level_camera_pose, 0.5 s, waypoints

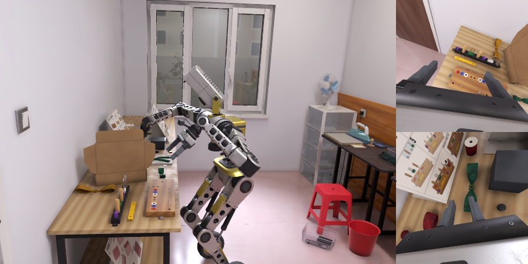R -406 669 2265, -33 74 59, 89 3 46, 31. L -112 485 1405, -71 68 -18, -24 1 97, 110. Base. Camera 800, 1 26 97, 100 -3 0
R399667816467574559589503546031 L472621601429568482476501597110 B500500500

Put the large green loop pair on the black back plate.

R394678832508575565599501487031
